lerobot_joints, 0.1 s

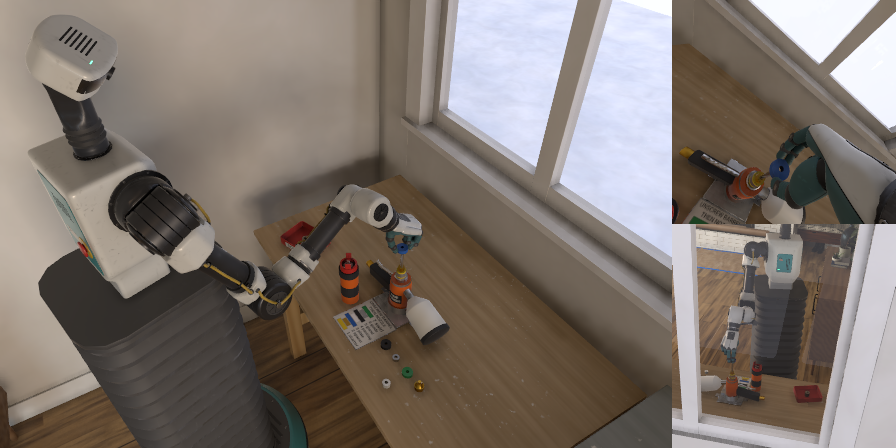R joints 22 5 94 -3 -80 14, 550 -284 249, 0 1 -100, 97 -25 0, 24, tips 15 28 124, 23 67 125, 6 67 124, -10 42 56, -22 42 51. Torso joints 454. Base. Camera -222 -911 1213, 49 56 -66, 72 -69 -5
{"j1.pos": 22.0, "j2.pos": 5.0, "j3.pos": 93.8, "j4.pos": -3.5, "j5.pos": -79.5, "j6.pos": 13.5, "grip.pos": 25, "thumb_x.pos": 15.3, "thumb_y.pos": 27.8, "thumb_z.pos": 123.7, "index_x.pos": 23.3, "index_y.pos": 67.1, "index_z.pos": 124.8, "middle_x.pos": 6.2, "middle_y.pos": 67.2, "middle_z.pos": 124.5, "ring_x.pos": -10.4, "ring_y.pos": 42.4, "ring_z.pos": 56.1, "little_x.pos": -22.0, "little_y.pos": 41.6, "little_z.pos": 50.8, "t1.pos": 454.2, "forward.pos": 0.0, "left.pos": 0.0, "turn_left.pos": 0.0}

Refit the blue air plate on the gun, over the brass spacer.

{"j1.pos": 21.5, "j2.pos": 4.9, "j3.pos": 93.3, "j4.pos": -3.6, "j5.pos": -78.6, "j6.pos": 13.6, "grip.pos": 10, "thumb_x.pos": 16.3, "thumb_y.pos": 39.9, "thumb_z.pos": 120.6, "index_x.pos": 22.5, "index_y.pos": 61.0, "index_z.pos": 123.1, "middle_x.pos": 6.1, "middle_y.pos": 62.0, "middle_z.pos": 122.7, "ring_x.pos": -10.2, "ring_y.pos": 42.3, "ring_z.pos": 56.4, "little_x.pos": -21.7, "little_y.pos": 41.5, "little_z.pos": 50.7, "t1.pos": 454.2, "forward.pos": 0.0, "left.pos": 0.1, "turn_left.pos": 0.0}
